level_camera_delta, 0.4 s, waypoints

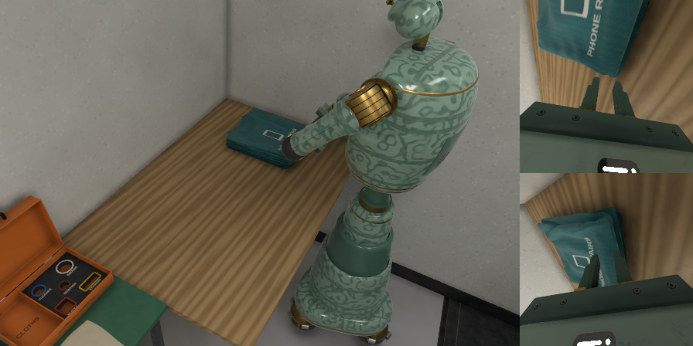R 314 1086 1559, -52 82 25, 74 57 -36, 25. L 230 1085 1392, -51 82 25, 74 57 -35, 25. Base. Camera 1203, 4 66 75, 100 -6 0

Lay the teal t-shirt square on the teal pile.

R506479476500500500535 L489478462500500501535 B500500499
